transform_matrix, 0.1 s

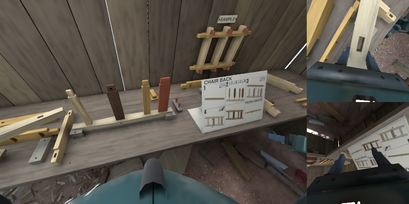R 329 -501 179, 65 -17 -74, 25 97 0, 80. L 322 654 176, 15 -20 -97, -81 -58 0, 46. Base. Head 0 43. Camera 112 1 575, 73 0 -68, 0 -100 0
right matrix: -0.715 0.250 0.653 0.329 0.185 0.968 -0.168 -0.501 -0.674 0.000 -0.738 0.179; gripper: 0.080
left matrix: 0.566 -0.811 0.147 0.322 -0.786 -0.585 -0.203 0.654 0.250 0.000 -0.968 0.176; gripper: 0.046
base: 0.000 0.000 0.000
head: -0.001 0.750

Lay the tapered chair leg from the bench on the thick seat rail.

right matrix: -0.715 0.250 0.653 0.329 0.185 0.968 -0.168 -0.501 -0.674 0.001 -0.738 0.179
left matrix: 0.413 -0.904 0.108 0.337 -0.878 -0.427 -0.218 0.654 0.243 -0.005 -0.970 0.179; gripper: 0.036
